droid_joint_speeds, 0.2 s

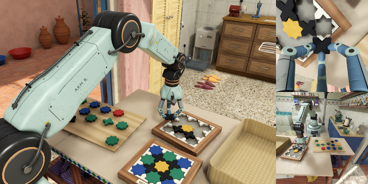R joints 14 48 70 2 55 -99, 591 -153 73, 0 0 -100, 11 99 0, 22, tips 0 -25 146, 20 12 146, -7 4 147. Torso joints 285. Base. Camera -229 -378 641, 80 37 -48, 42 -91 0

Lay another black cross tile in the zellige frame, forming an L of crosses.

[0.20, 0.56, -1.10, 0.02, 0.60, -0.38, 0.95, 0.000, 0.000, 0.000, 0.000, 0.000, 0.000, 0.000, 0.000, 0.000, 0.000, 0.000, 0.000, 0.00]
